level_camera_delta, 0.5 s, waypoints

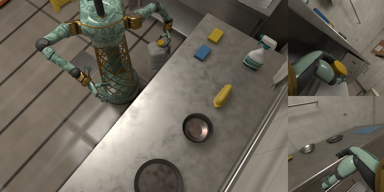R -206 1190 498, 88 46 9, 8 3 -100, 81, tips 13 -9 104, 18 87 105, 4 88 106. L 102 1382 941, -75 10 -66, -66 -1 75, 37, tips 14 -13 105, 19 -64 105, 3 -62 105. Camera 2188, -1 93 37, 100 1 0

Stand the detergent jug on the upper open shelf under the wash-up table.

R500542500t500500500i500501500m499500500 L500540501500500500485t507458483i498529489m501512496
